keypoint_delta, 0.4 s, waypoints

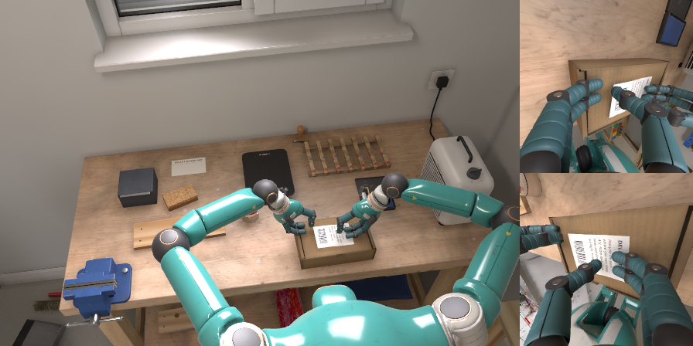R 213 1227 776, -51 86 -6, 85 51 11, 14, tips 0 -15 146, 12 15 147, -12 16 147. L 95 1228 797, 51 86 7, 85 -52 12, 12, tips 0 16 145, 12 -13 146, -12 -14 146. Base. Camera 2194, -3 77 64, 100 4 0

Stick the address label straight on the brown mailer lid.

R458505496495497497505503498t500500500i500510503m500501501 L500503500505497501497502500t500500500i500498501m500499500 B500500500
